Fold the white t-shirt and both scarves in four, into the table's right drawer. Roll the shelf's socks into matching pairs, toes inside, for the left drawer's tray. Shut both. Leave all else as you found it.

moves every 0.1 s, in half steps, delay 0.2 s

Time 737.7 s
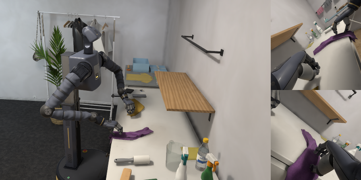C520 R480727622543590501590457501038t515521624i521574625m504574625r488575622l473577609e365672599 L500720694521592467450539578000t514459623i521450625m504450625r487449622l472447609e466660809

R504510502t500495501
R510510503
R516510502t500493501
R522510502t501492501
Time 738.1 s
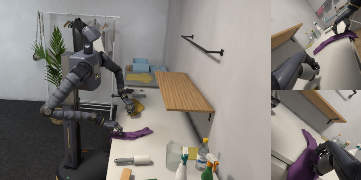C520 R479727622543590501590457501036t515523624i521574625m504574625r488575622l473577609e366673598 L500720694521592467450539578000t514459623i521450625m504450625r487449622l472447609e466660809

R526510503e520498478
R528510503t500491501e520498478
R526512503e516498483
R518512502t500492501e507496489
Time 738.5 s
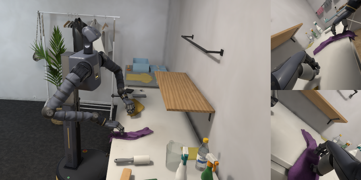C520 R484727622543590501590457501038t515522624i521574625m504574625r488575622l473577609e371674596 L500720694521592467450539578000t514459623i521450625m504450625r487449622l472447609e466660809

R510512501t500491501e499494492
R506510501498502498500e490492497
R504508500498502496500t500491501i500501500m500501500r500501500l500501500
R502498502499500494500t500491501
